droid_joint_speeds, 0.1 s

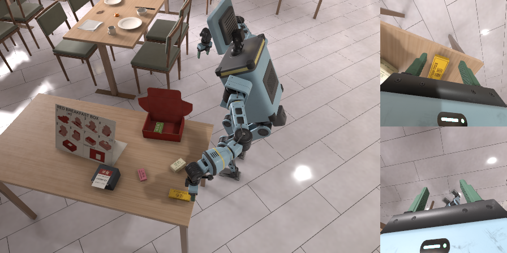R joints 124 63 -88 126 84 -96 -83, 443 -297 154, 15 -12 -98, -56 -83 1, 76. L joints 126 120 -98 69 88 -86 -35, 99 812 76, 0 1 -100, -28 96 1, 78. Torso joints 371. Base. Camera -137 1460 1410, 24 -61 -76, -93 -36 0

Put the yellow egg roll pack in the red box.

[-0.01, 0.02, 0.00, 0.00, 0.00, 0.01, -0.02, 0.31, -0.01, 0.02, 0.02, 0.05, -0.01, -0.01, 0.03, 0.29, 0.000, -0.010, 0.010, -0.04]
